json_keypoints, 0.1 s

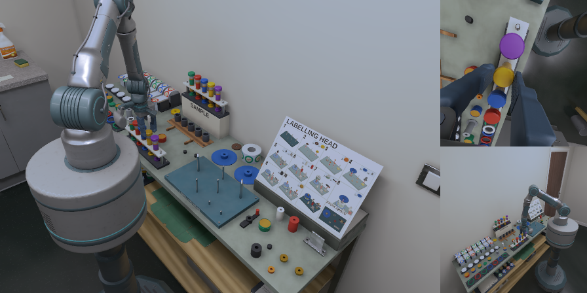R 385 270 1008, 1 0 -100, -100 5 -1, 37. Base. Camera -274 -882 1902, 57 56 -60, 72 -70 2
{"arm": {"points": [383.9, 269.6, 1127.6, 413.0, 268.5, 1007.7, 356.2, 271.3, 1007.4]}, "base": [0.0, 0.0, 0.000]}

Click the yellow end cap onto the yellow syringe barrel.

{"arm": {"points": [384.1, 269.7, 1127.2, 419.5, 268.3, 1007.4, 349.6, 271.6, 1007.1]}, "base": [0.0, -0.2, 0.000]}
